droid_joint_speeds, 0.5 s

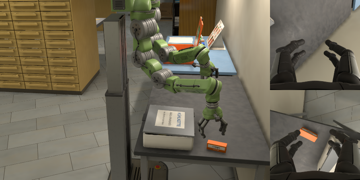R joints 38 -3 50 57 140 125 -93, 454 -466 139, 8 2 -100, -97 -21 -8, 80, tips 18 -48 146, 18 48 146, -18 48 146, -18 -48 146. L joints -52 17 44 52 69 162 18, 477 -91 274, 33 47 -82, 47 67 57, 56, tips 18 36 147, 18 -36 146, -18 -36 146, -18 36 146. Torso joints 848. Base. Camera 252 -1774 939, -13 91 -40, 99 13 -3

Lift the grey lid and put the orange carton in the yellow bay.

[0.00, 0.01, -0.01, -0.01, 0.00, 0.00, 0.01, 0.37, 0.000, 0.000, 0.000, 0.000, 0.000, 0.000, 0.000, 0.000, 0.000, 0.000, 0.000, 0.000, 0.00, 0.01, -0.02, 0.00, 0.01, -0.01, 0.01, 0.56, 0.000, 0.000, 0.000, 0.000, 0.000, 0.000, 0.000, 0.000, 0.000, 0.000, 0.000, 0.000, 0.000, 0.011, -0.006, 0.056]
